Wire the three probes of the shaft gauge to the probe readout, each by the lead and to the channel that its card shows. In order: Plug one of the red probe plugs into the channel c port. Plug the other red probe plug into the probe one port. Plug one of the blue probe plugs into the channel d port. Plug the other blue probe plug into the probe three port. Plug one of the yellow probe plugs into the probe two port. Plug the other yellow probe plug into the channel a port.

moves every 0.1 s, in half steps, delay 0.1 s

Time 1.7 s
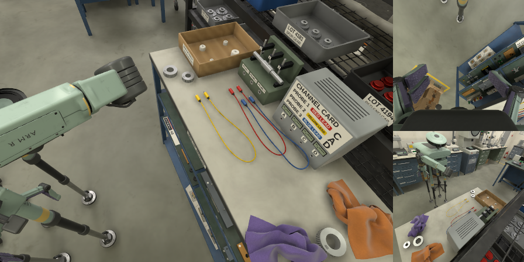C556 R418632272515599496532499595120e459593347

hold
B503498500
B511493500
B522487500
B533480500
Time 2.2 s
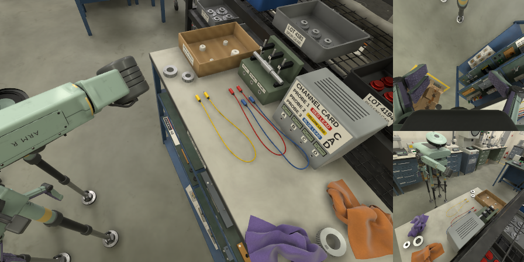C556 R423631272516599496532499595120e464593346

B543474501
B549470501
B555466501
B557465500
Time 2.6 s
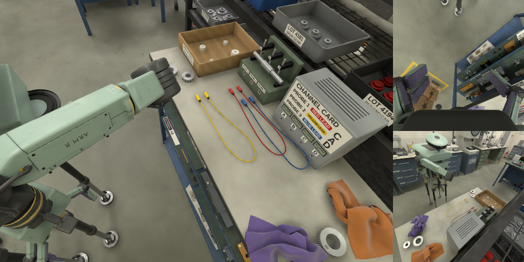C556 R442631272516599496532499595120e480593347

B556466500
B554467500
B549470501
B543474501
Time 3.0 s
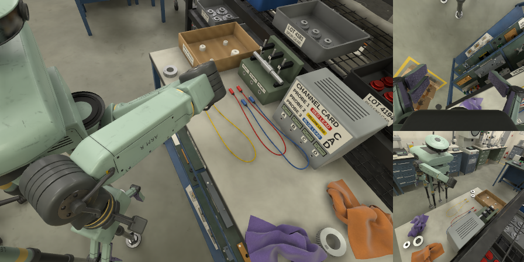C556 R473632272515599496532499595120e513593346

B534479500
B523485500
B512492500
hold
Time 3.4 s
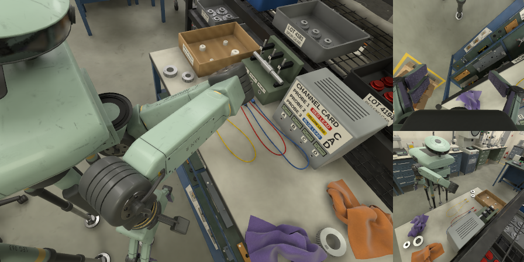C556 R485632272515599496532499595120e525593346

hold
hold
hold
hold
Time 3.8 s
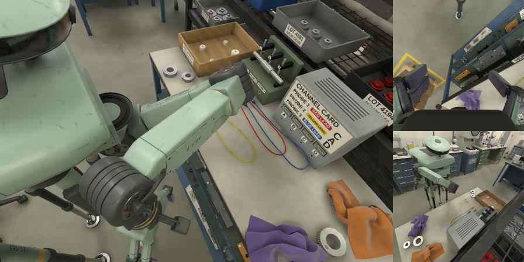C556 R485632272515599496532499595120e526593346

R510500520500502500460
R521502544498504501460
R537504576496508500460e505548594
R551506601495512498460e486552638
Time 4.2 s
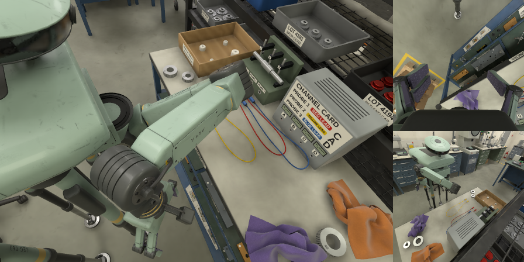C556 R489632280515599494535501594109e527598357

R555506612494516496460e450540668
R556506616496518491460e413524682
R555506618501518485460e384516676
R552506617506518481460e368514650
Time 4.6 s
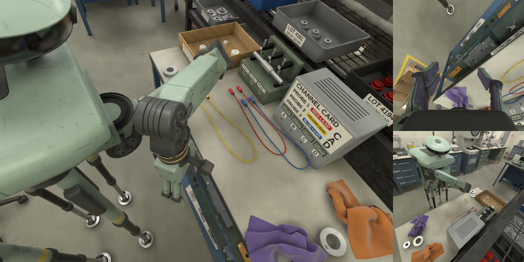C556 R501633304520597488546501589073e511605393

R554508616512518476460e355510627
R556508616519518476462e346504603
R556510616525520480500e343496578
R558510619527520486500e350496556
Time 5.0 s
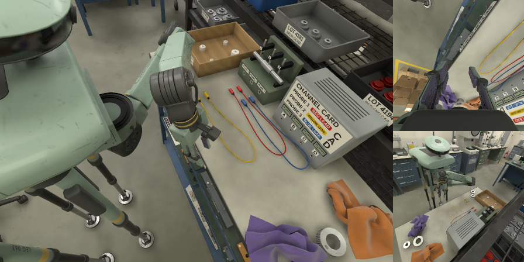C556 R511635326533594493556486582041e488608412

R559508617528520494500e377494536
R561508616527520503500e410500521
R561510616522522513500e434494508
R560512614519522521500e469500503
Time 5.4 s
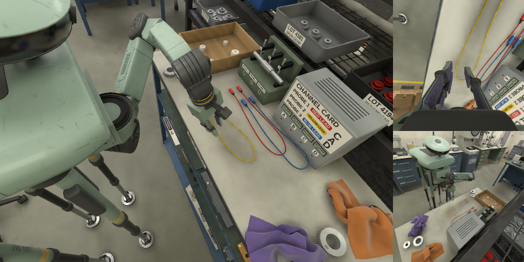C556 R525637353532594506569472566026e459608422

R562512613514520527500e486486497
R564514615511520530500e504480492
R562514613508518531500
R562516613505516530500e534486489
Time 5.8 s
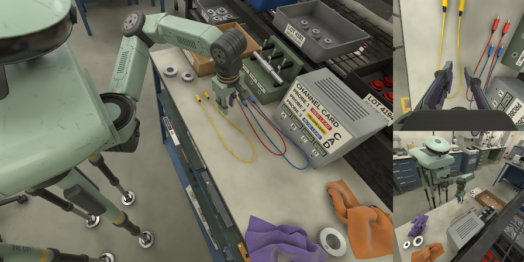C556 R537640377513599509583484554026e459606421

R563520611504514526500e536480487
R561522612504514522500e543490488
R556526605504512516500e545508494
R553528595504510511500
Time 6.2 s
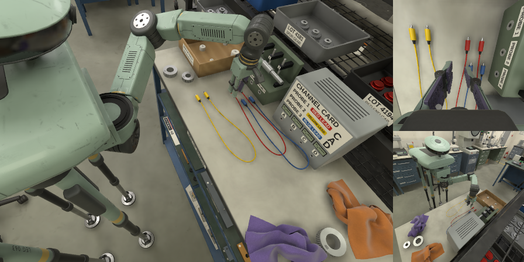C556 R549644399497600509589499545026e467605419

R540524573
R525516544
R514508520
R507502506
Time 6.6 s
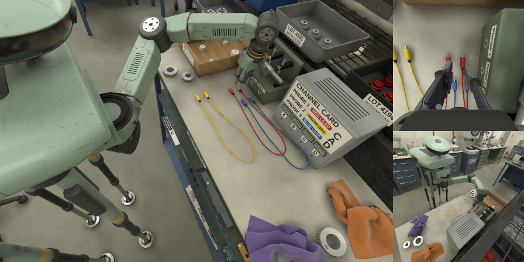C556 R555648410494599510591501542026e471608419

hold
hold
hold
R504514500
R509526501
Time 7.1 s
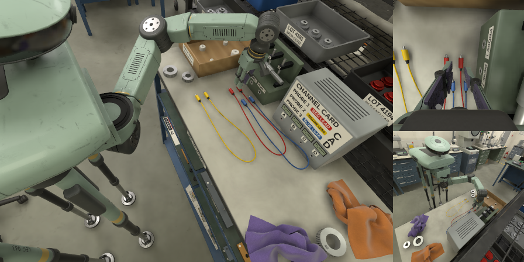C556 R555648411495599511590500543026e472608419

R511534500
R511532500500502500500
R506530500
R502530499
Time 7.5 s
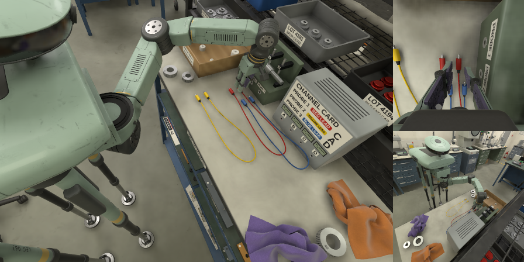C556 R557654411495599511591500542026e473610420

R500522500
R500516500
R500508500
R500508500
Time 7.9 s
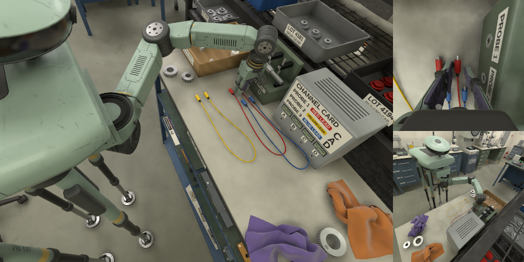C556 R557659411495599511591500542026e473613420

hold
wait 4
R499504498
R499502496500500500474
hold
